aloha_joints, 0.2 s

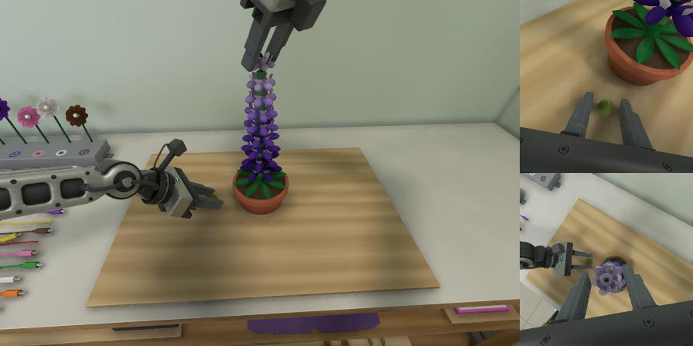R joints 115 36 -91 90 -78 78 20, 524 -98 333, 37 28 -88, 60 -80 0, 43. L joints 82 33 -109 88 -74 21 -29, 524 15 33, 28 -69 -67, -93 -38 0, 34. Torso joints 340. Base. Head -11 42. Camera 122 -16 460, 73 -14 -67, -19 -98 0
[1.423, 0.575, -1.894, 1.527, -1.290, 0.364, -0.502, 0.31, 2.014, 0.620, -1.584, 1.573, -1.369, 1.353, 0.350, 0.39, 0.340, 0.000, 0.000, 0.000, -0.194, 0.734]

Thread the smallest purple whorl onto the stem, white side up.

[1.421, 0.574, -1.894, 1.526, -1.290, 0.363, -0.503, 0.31, 2.008, 0.624, -1.586, 1.582, -1.375, 1.346, 0.353, 0.38, 0.340, 0.000, 0.000, 0.000, -0.194, 0.734]
